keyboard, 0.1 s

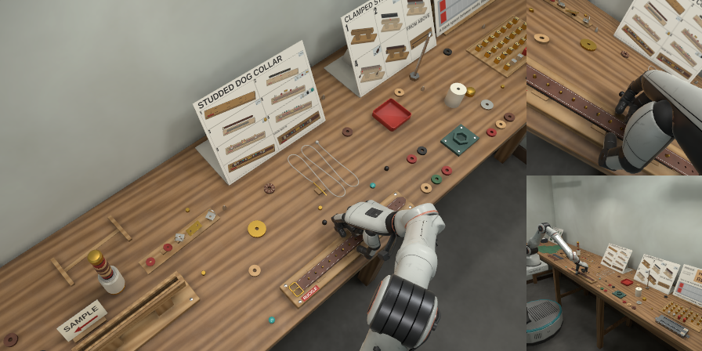R 258 1339 610, -10 99 -9, -68 -1 73, 25, tips 24 34 155, 24 99 157, 9 62 105, -14 55 91, -30 54 82. Base. Camera 1361, 0 85 53, 100 0 0

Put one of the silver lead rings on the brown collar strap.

> a2 r10 w1
